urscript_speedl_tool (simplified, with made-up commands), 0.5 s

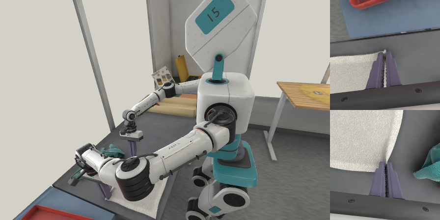R -227 659 651, -1 97 -26, -93 9 35, 4. L -308 660 424, 8 100 -3, -93 9 35, 6. Base. Camera 676, -3 47 88, 100 6 0

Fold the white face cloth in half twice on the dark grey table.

right: speedl(in_tool([0.000, -0.019, 0.000, 0.06, 0.00, 0.00]), a=5)
right: rq_move(255)
left: speedl(in_tool([0.000, -0.019, 0.001, 0.05, 0.00, 0.00]), a=5)
left: rq_move(242)
set_base([0.000, 0.000, 0.000])
